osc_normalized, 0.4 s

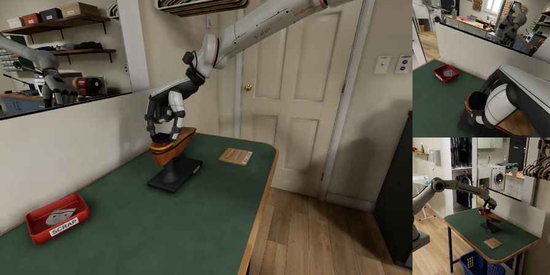R 787 -285 1051, 11 31 -94, 96 -29 2, 34, tips 21 28 177, 22 104 178, 9 63 89, -14 61 80, -32 59 73. Camera 558 251 1263, 15 -91 -38, -99 -15 -3

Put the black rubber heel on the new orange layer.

[0.011, 0.032, 0.002, 0.019, -0.010, 0.000, 0.71, 0.000, 0.000, 0.000, 0.000, 0.000, 0.000, 0.000, 0.000, 0.000, 0.000, 0.000, 0.000, 0.000, 0.000, 0.000]
